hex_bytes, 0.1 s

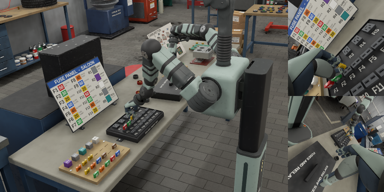R 146 724 1949, 0 100 0, -39 0 -92, 81, tips 13 -10 103, 18 89 104, 3 90 105, -11 90 102. L -120 853 1489, -5 100 3, 89 6 -46, 2, tips 13 -31 104, 20 -45 105, 5 -46 105, -9 -36 47. Base. Camera 920, -3 44 90, 100 6 0

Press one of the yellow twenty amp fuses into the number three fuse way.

80080080080080080000080080080080080080080080080080080080080480D8197F57E881EFFF800800800800800800800800800800800800800800800
